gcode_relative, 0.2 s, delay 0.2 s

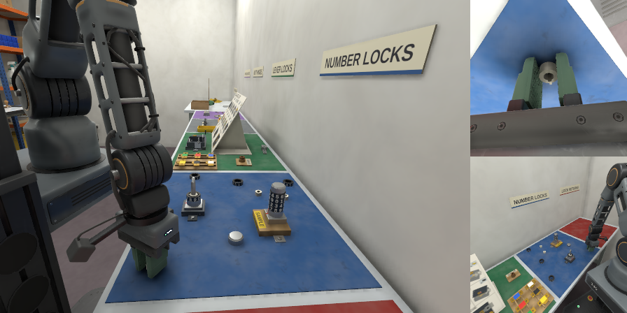R -81 -300 13, 1 0 -100, 29 96 0, 20. Base. Camera -374 -503 338, 93 18 -32, 20 -98 5

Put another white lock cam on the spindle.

G91 G1 X1.3 Y-0.4 Z6.8 A0.0 B0.0 C0.4 S0.3
